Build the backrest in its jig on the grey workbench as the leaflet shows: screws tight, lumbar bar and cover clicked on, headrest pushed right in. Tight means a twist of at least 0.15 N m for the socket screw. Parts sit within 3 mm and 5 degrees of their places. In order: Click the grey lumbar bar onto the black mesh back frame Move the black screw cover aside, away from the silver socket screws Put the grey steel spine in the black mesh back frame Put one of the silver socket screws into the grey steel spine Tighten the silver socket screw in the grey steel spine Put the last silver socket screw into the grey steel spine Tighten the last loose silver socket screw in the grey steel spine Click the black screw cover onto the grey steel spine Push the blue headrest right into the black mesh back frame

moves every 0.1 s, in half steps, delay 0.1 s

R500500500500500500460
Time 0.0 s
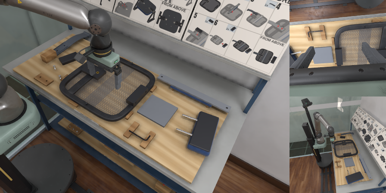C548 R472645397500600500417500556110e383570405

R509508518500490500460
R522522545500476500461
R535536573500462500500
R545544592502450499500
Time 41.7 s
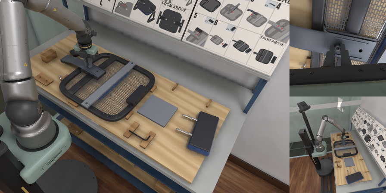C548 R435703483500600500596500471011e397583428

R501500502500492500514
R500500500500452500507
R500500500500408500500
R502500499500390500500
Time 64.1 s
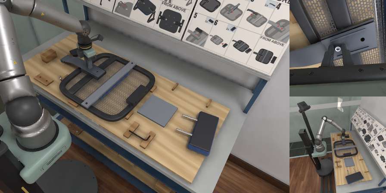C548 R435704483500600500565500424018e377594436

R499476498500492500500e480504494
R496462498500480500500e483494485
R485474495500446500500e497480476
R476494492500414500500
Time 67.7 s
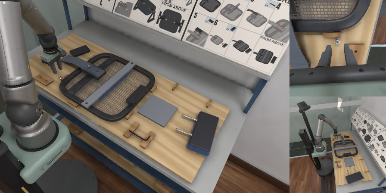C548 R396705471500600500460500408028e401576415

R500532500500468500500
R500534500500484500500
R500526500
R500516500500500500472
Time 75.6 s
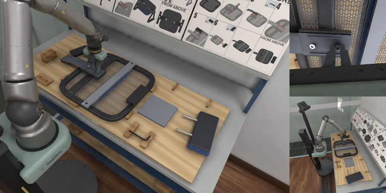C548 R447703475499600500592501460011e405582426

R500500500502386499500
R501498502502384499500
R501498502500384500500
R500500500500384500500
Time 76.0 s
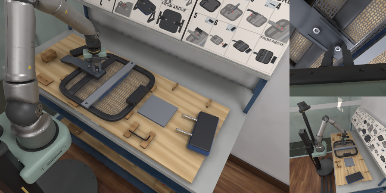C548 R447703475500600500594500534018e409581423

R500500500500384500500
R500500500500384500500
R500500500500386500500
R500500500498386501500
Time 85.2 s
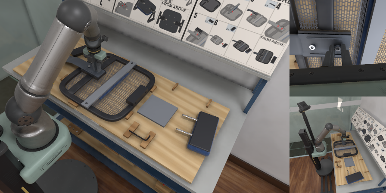C548 R447703475501600500590499457011e452588405

hold
R500500500501508502500
R500500500500550500500
R500500500500594500500
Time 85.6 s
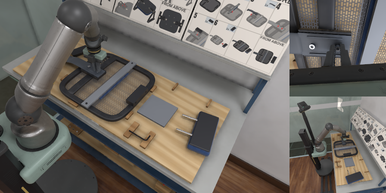C548 R447703475500600500590500456011e453588405

R500500500500614500500
R500500500500618500500
R500500500500618500500
R500500500500616500500
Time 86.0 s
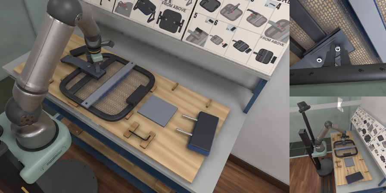C548 R447703475500600500531500405010e444584408

R500500500500616500500
R500500500500618500500
R500500500500618500500
R500500500500616500500
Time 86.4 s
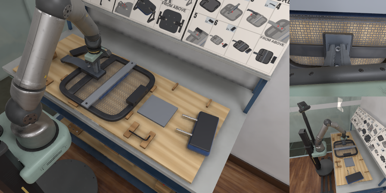C548 R447703475500600500436500423010e434581412

R500500500500616500500
R500500500500618500500
R500500500500618500500
R500500500500618500500
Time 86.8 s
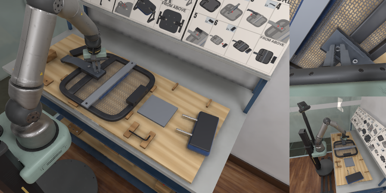C548 R447703474500600500400500491010e429580414

R500500500500616500500
R500500500500616500500
R500500500500618500500
R500500500500618500500
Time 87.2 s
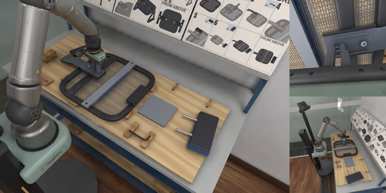C548 R447704475500600500430500572010e423579417

R500500500500618500500
R500500500500618500500
R500500500500616500500e479502509
R500500500500616500500
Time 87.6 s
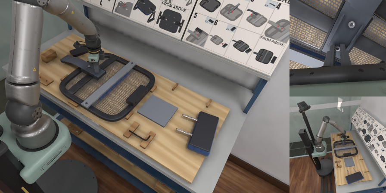C548 R447704475500600500524500597010e416580420

R502500499500618500500
R502500499500618500500
R500500500500618500500
R500500500499616498500
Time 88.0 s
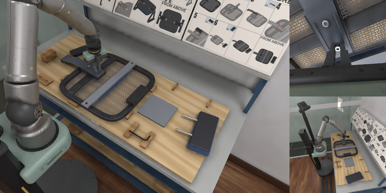C548 R447704475500600500591500542010e409581423

R500500500499616498500
R500500500500610500500
R500500500500568500500
hold
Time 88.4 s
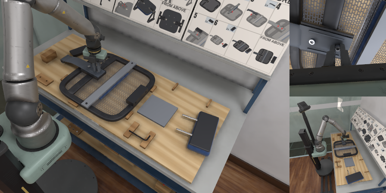C548 R447704475500600500592500462010e403582426

R500500500500502500500
hold
R500500500500492500514
R500500500500452500508
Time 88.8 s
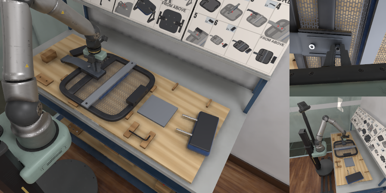C548 R447704475500600500591500459010e404582426

R500500500500408500500
R500500500500388500500
R500500500500384500500
R500500500500384500500
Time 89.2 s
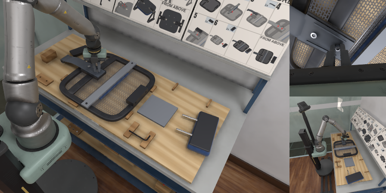C548 R447704475500600500599500515010e408581424

R500500500500384500500
R499500498500384500500
R500500500500384500500
R500500500500386500500
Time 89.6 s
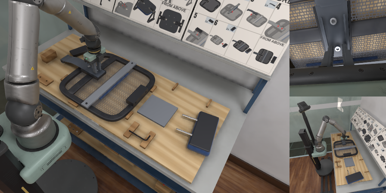C548 R447704475500600500551500586018e414580421

R500500500500386500500
R502500499498384501500
R500500500498384501500
R500500500500384500500
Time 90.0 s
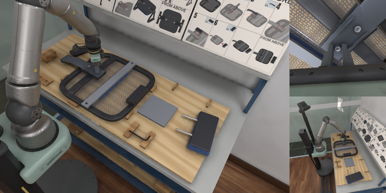C548 R447704474500600500466500594018e420580418

R500500500501384502500
R500500500500386500500
R500500500500386500500
R499500498500384500500
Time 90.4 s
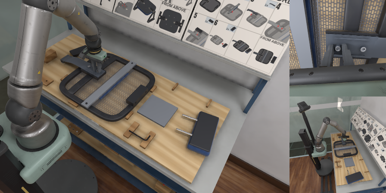C548 R447704475500600500406500533018e426580415

R502500499500384500500
R500500500500386500500
R500500500500386500500e539508487
R500502500500384500500
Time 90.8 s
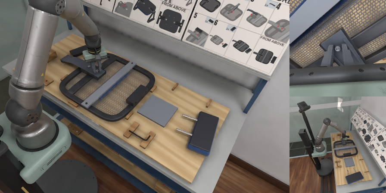C548 R447704474500600500415500448018e432581412

R500500500500384500500
R498500501500386500500
R500500500500386500500
R500500500500384500500
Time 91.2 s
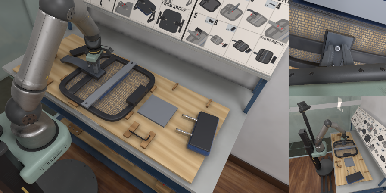C548 R447704475500600500486500401018e441583409

R500502500500384500500
R500500500500384500500
R500500500500392500500
R500500500500424500500
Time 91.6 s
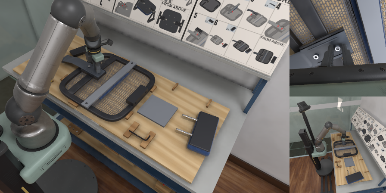C548 R447704475500600500568500427018e449586406

R500500500500458500482
R500500500500482500500
hold
hold
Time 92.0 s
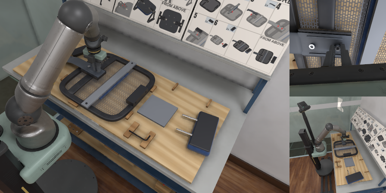C548 R447704475500600500591500459012e453588404

R500502500500508500500
R500502500500550500500
R500502500500596500500
R500502500500614500500
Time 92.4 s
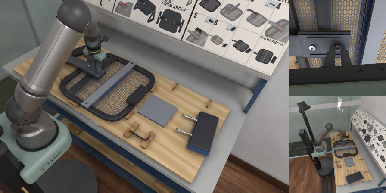C548 R447704475500600500583500445012e452587405

R500502500500618500500
R500502500500618500500
R500502500500616500500
R500502500500616500500
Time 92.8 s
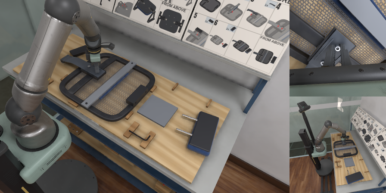C548 R447704475500600500509500400012e443583409

R500502500500618500500
R500502500500618500500
R500502500500618500500
R500502500500618500500
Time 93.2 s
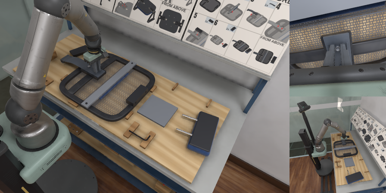C548 R447704475500600500421500439012e433581413

R500502500499616498500
R500502500499616498500
R500502500500618500500
R500502500500616500500
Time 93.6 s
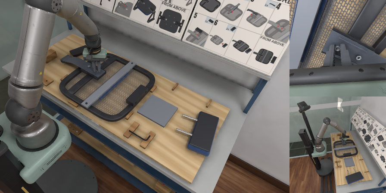C548 R447704475500600500401500513012e428580415

R500502500500616500500
R500502500500618500500
R500502500500618500500
R500502500500616500500
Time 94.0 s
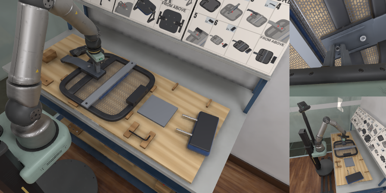C548 R447704475500600500448500586012e421580418

R500502500500616500500
R500502500500618500500
R500502500499618498500
R500502500499618498500e476504511
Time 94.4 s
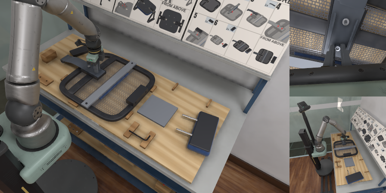C548 R447704475500600500535500594012e415580421

R500502500500618500500
R500502500500616500500
R500502500500616500500
R500502500500618500500
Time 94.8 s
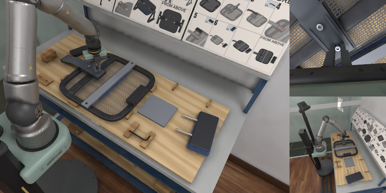C548 R447704475500600500598500521012e408581424

R500502500500610500500
R500502500500566500500
R500502500500522500500
hold
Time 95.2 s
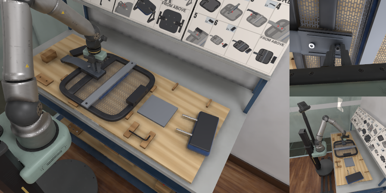C548 R447704475500600500591500460012e404582426

hold
R500500500500452500514
R500500500500404500506
R502498499500388500500
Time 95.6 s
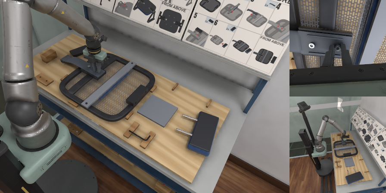C548 R447704475500600500596500471026e405582426

R500498500500388500500
R500500500500390500500
R500500500500390500500
R500500500500388500500
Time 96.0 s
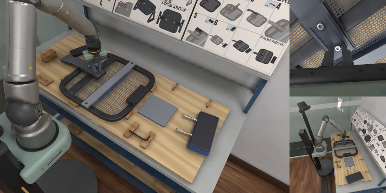C548 R447704474500600500585500553018e411581422

R500500500500388500500
R500500500500390500500
R500500500500390500500
R500500500500388500500
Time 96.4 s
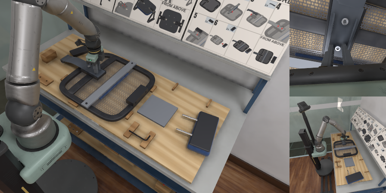C548 R447704475500600500516500599018e417580420

R500500500498388501500
R500500500498390501500
R500500500500390500500
R500500500500390500500
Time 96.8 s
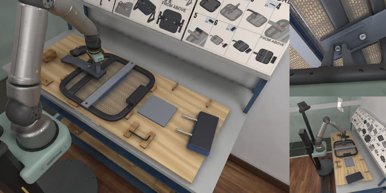C548 R447704475500600500437500577018e423580417

R500500500500390500500
R500500500500390500500
R500500500500390500500
R500500500500388500500
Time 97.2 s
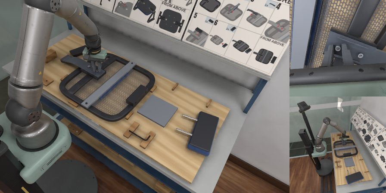C548 R447704474500600500400500504018e428580414

R500500500500388500500
R500500500498390501500
R500502500498390501500
R500500500500390500500
